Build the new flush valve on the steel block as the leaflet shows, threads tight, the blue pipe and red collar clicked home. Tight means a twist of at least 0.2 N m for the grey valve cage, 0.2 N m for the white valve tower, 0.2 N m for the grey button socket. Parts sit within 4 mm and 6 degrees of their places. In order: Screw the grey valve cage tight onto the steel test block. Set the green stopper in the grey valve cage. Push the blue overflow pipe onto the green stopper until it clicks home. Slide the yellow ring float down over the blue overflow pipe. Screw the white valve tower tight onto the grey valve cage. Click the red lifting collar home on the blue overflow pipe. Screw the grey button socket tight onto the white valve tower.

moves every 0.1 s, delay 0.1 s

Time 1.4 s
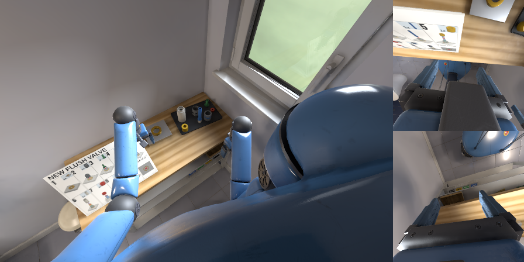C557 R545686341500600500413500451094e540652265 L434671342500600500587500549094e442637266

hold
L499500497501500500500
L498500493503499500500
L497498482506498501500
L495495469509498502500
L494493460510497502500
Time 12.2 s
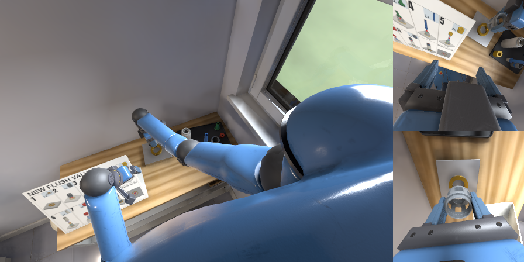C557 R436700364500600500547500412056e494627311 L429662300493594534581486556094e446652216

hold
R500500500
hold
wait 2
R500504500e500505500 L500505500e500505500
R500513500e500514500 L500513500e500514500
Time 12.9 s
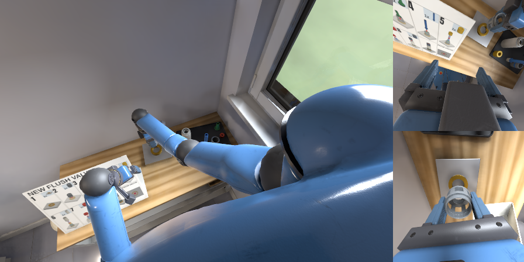C557 R435700364500600500547500412056e494627311 L428662300493594534581486556094e446652216

R500520500e500520500 L500520499e500520500
R500521500e500521500 L500521500e500521500
R500518500e501521500 L500519500e500520501
R500512500e501515500 L500512500e500515501
hold
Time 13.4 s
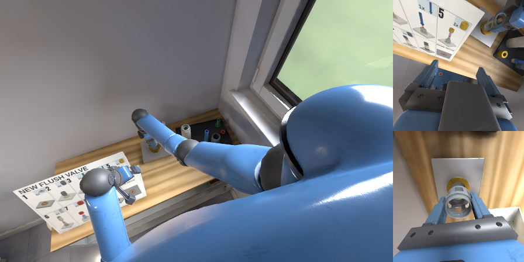C557 R436700364500600500547500412056e494627311 L429661300493594534581486556094e447652216

hold
hold
hold
hold
R502505501
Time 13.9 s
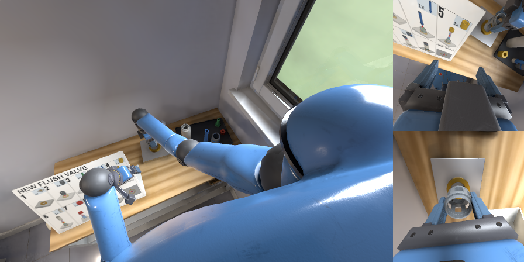C557 R435700364500600500547500412056e494627311 L428661300493594534581486556094e446652216

R503510501
R502513501
R501513500
R501511500
R500509500
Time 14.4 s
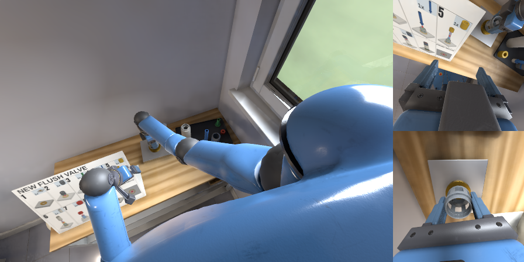C557 R436706365500600500547500412056e493626312 L428661300493594534581486556094e446652216

R500507500
R500506499500502500500
R501504499500508500500
R501504499500514500500
R501504499500518500500
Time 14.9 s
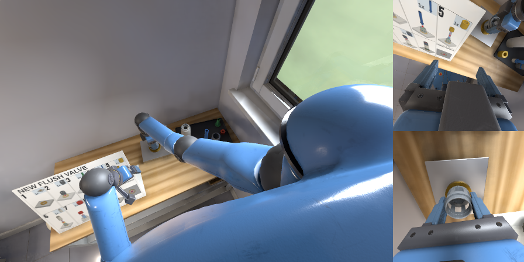C557 R436708365500600500537500407056e492624314 L428661300493594534581486556094e446652217

R501504499500518500500
R501504499500511500500
hold
hold
R501504499500522500500
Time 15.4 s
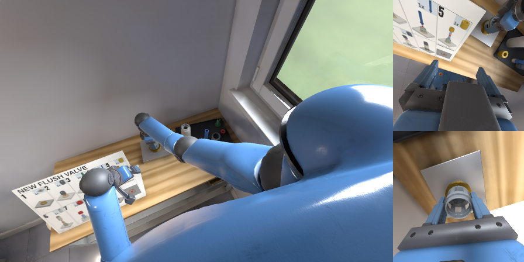C557 R436708365500600500521500402056e492625314 L428661300493594534581486556094e446652217

R501504499500544500500
R501505499500551500500
R501505499500551500500
R501505499500551500500
R501505499500552500500
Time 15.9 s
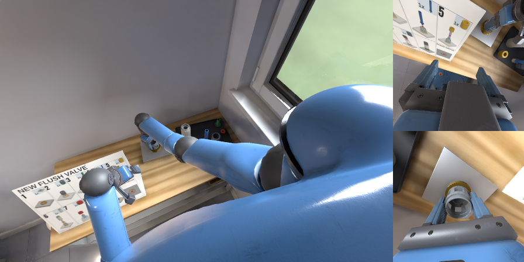C557 R436708365500600500437500423056e492625314 L428661300493594534581486556094e446652217

R501504499500552500500
R501504499500551500500
R501504499500552500500
R501504499500552500500
R501504500500551500500
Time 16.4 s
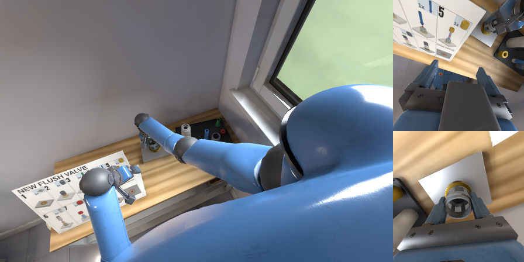C557 R436708365500600500400500509056e492625313 L428661300493594534581486556094e446652217

R501504500499551500500
R501504500499552500500
R501504500500552500500
R501504500500552500500
R501504500500552500500
